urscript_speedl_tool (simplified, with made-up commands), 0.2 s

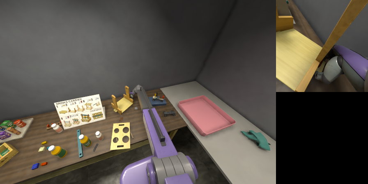R -108 868 819, -12 98 -17, -82 0 58, 20, tips 16 18 122, 14 74 123, 7 32 70, -8 29 64, -17 31 57. Base. Camera 897, 0 67 74, 100 0 0

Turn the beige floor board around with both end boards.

speedl(in_tool([0.001, 0.010, 0.005, 0.05, 0.00, -0.23]), a=5)
rq_move(243)
set_thumb([0.000, 0.000, 0.000])
set_index([0.000, 0.000, 0.000])
set_middle([0.000, 0.000, 0.000])
set_ring([0.000, 0.000, 0.000])
set_little([0.000, 0.000, 0.000])
set_base([0.000, 0.000, 0.00])
